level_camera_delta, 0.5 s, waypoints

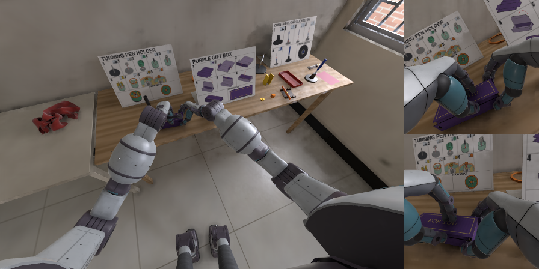R -125 642 521, -62 78 -13, -21 0 98, 63, tips 23 17 153, 28 100 154, 7 101 154. L -178 605 493, 9 97 21, 25 18 -95, 26, tips 21 -32 154, 30 -78 155, 5 -80 155. Base. Camera 670, 0 85 53, 100 0 0

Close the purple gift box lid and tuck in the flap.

R501504499498500499504t500498500i500502500m500501500 L506510484491499501479t502483496i500500500m501506499 B500500500
